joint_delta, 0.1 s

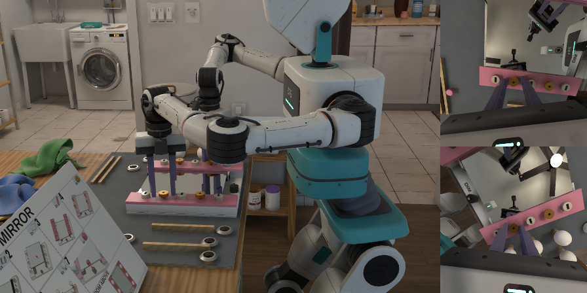R joints 108 42 -103 123 -79 82 -150, 362 -145 71, 0 0 -100, 75 -66 0, 32. L joints 90 20 -84 82 89 -96 158, 503 70 71, 0 0 -100, -100 -9 0, 41. Torso joints 293. Base. Camera 430 1302 651, -6 -94 -35, -100 7 -2

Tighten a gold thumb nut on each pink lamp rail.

R494500496501492495501488 L496502499503496504500479 B500500500
